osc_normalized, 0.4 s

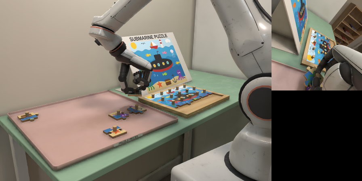R 595 10 62, 1 0 -100, -13 -99 0, 0, tips 24 51 154, 26 80 156, 9 64 89, -15 61 79, -31 59 72. Base. Camera -204 538 374, 80 -53 -30, -55 -83 -1

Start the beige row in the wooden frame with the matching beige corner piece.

[-0.518, -0.430, -0.006, -0.022, -0.005, -0.677, 1.00, 0.000, 0.000, 0.000, 0.000, 0.000, 0.000, 0.000, 0.000, 0.000, 0.000, 0.000, 0.000, 0.000, 0.000, 0.000, 0.000, 0.000, 0.000]
